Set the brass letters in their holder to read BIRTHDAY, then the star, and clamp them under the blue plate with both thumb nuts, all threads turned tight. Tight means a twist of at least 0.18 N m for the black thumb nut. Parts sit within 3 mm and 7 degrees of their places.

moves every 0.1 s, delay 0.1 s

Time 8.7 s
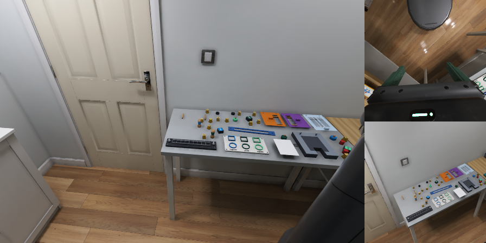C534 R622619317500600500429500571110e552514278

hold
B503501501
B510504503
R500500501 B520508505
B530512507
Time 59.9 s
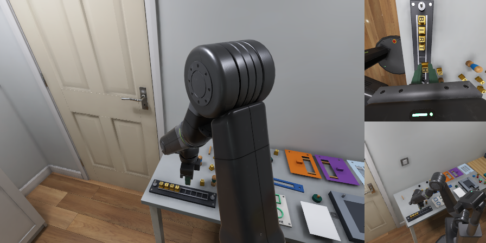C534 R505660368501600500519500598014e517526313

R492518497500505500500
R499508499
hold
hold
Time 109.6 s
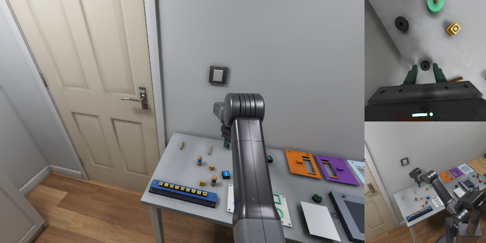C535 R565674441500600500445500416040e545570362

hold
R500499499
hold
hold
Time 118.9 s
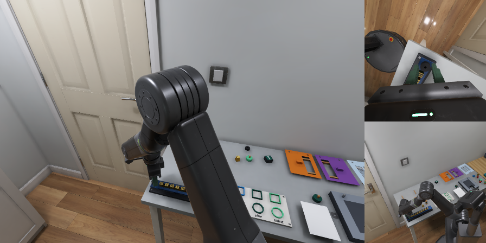C534 R471667375499600500460500592033e496538320

R501500499500443500500
R501499500500443500500
R501499500500443500500
R501499500500444500500
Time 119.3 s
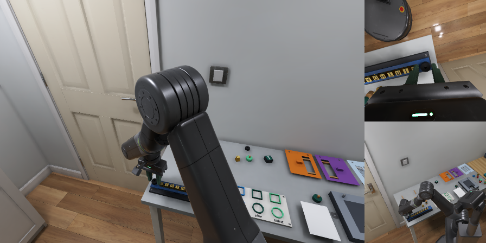C534 R471667375500600500405500532033e496538320

R500499499500444500500
R500500499500443500500
R501500500500443500500
R501499500500443500500
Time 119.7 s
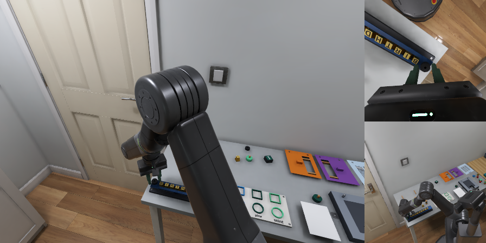C534 R471667375500600500413500451033e496538320

R501499500500444500500
R500499499500444501500
R501500499500443501500
R501500500501443500500
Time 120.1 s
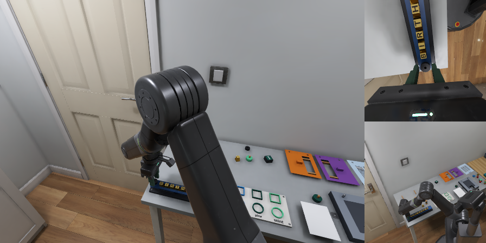C534 R471667375500600500478500403033e496538320

R501499500501443500500
R501499499500444500500
R501499499500444500500
R501500500500445500500
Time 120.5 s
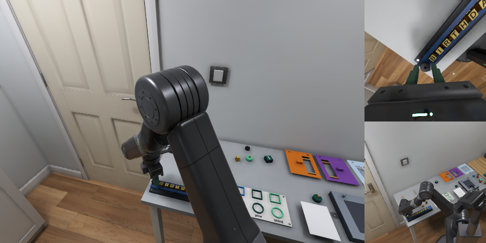C534 R471667375500600500549500413033e496538320

R501500500500452500500
R501500500500463500467
R500499499500479500500
hold
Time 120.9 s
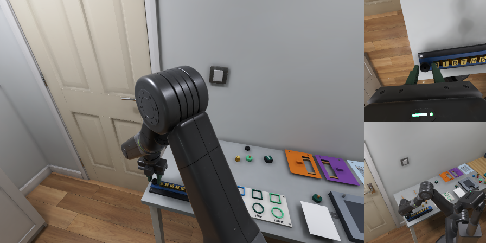C534 R471667375500600500595500469033e496538320

hold
hold
hold
R501499500500503500500
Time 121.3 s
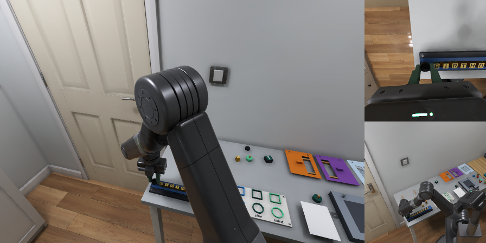C534 R470667375500600500598500481024e496538320

R501499500500516500500
R501499500500532500500
R501499500500545500500
R501499500500553500500
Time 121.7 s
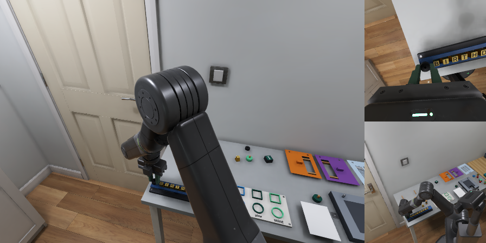C534 R470667375500600500587500450024e496538320

R501499500501556500500
R501499500501557500500
R501499500500557500500
R502499500500556500500
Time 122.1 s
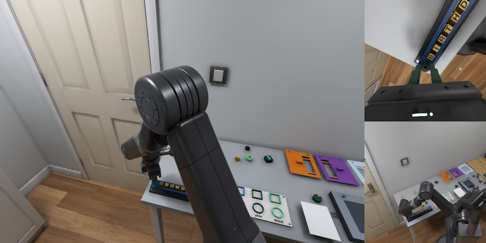C534 R470667375500600500522500403024e496538320

R502499500500556500500
R502499500500557500500
R502499499500557500500
R501499499500557500500
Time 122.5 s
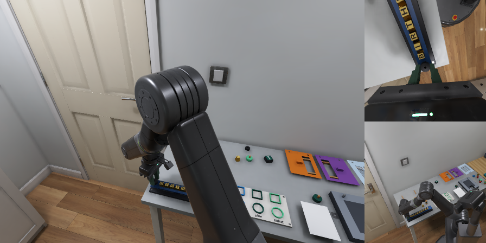C534 R471667375500600500452500412024e496538320

R501499499500557500500
R501499499500557500500
R502499499500556500500
R502499499500556500500
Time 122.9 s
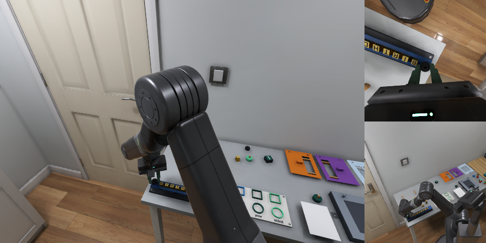C534 R470667375500600500403500477024e496538320

R501499499500557500500
R501499499499557500500
R501499499499557500500
R501499499500557500500
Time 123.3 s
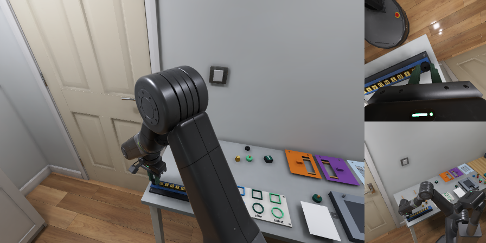C534 R471667375500600500424500565024e496538320

R501499499500557500500
R501499500500556500500
R501499500500556500500
R501499500500555500500
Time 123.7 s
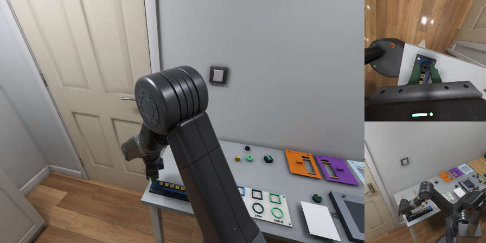C534 R471667375500600500487500599024e496538320

R501499500500548500500
R501499500500537500500
R501499500500521500500
hold
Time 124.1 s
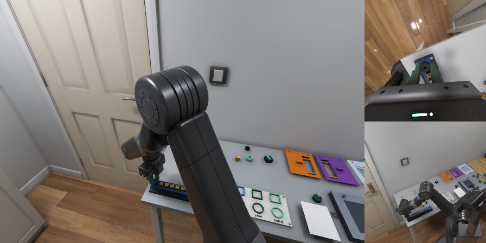C534 R471667375500600500557500582024e496538320

hold
hold
R501499500500500500510
R501499500500500500509
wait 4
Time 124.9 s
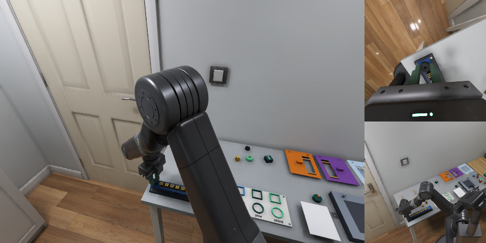C534 R471667375500600500559500581024e496538320

hold
R501499499
R501499499500491500500
R501500499500474500500
R501500499500458500500
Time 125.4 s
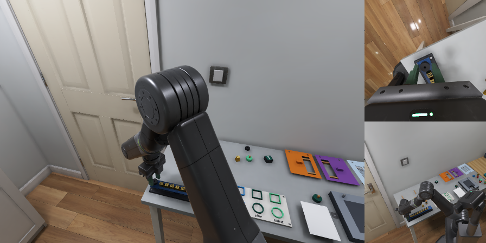C534 R471667375500600500558500581033e496538320

R501500499500447500500
R500500500500442500500
R500500500500440500500
R501499500500439500500
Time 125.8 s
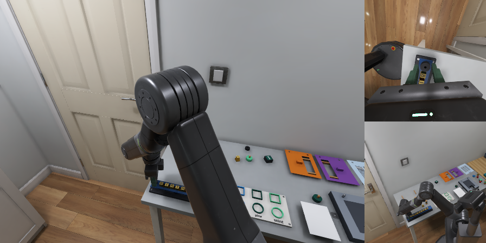C534 R471667375500600500486500599033e496538320

R501499499500439500500
R501499499500440500500
R501500500500440500500
R501500500500439500500
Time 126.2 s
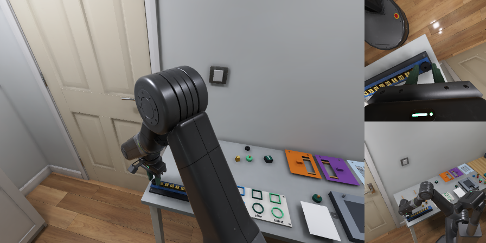C534 R471667375500600500414500551033e496538320

R501500500500439500500
R501499499500440500500
R501499499500440500500
R501499499500439500500
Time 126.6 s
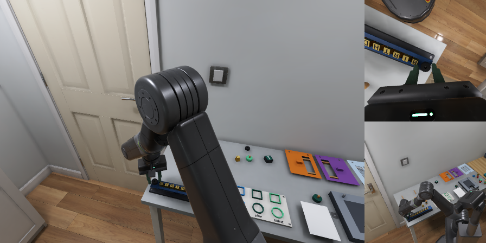C534 R471667375500600500403500475033e496538320

R500500500500439500500
R500500500500440500500
R501499499500440500500
R501499499500439500500
